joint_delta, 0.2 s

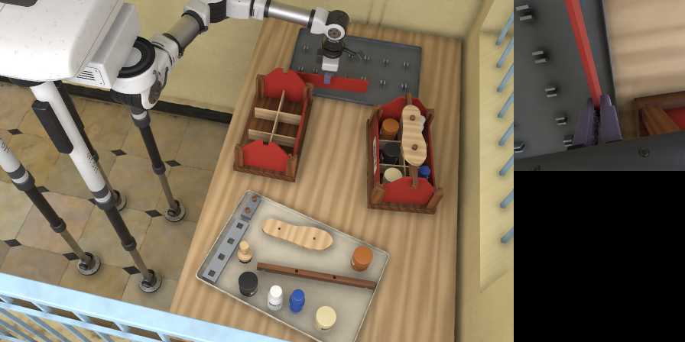R joints -80 89 95 82 90 85 -6, 699 371 70, 0 0 -100, 6 -100 0, 5. Torso joints 609. Base. Camera 725 -746 1279, -12 51 -85, 97 23 0

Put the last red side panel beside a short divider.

R498542457502464549501495 B500500500
